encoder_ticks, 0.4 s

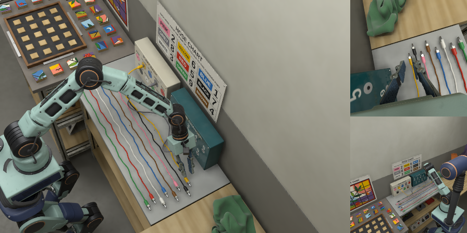R joints 3 48 -36 86 4 43 67, 525 -367 71, -4 -42 -91, -99 11 -1, 24. Torso joints 316. Base. Camera -12 -875 1543, 37 42 -83, 81 -58 6
2080,2591,1637,3026,2095,2532,2806,24,316,0,0,2048

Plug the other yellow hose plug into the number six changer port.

2099,2624,1652,3030,2102,2495,2795,24,316,0,0,2048
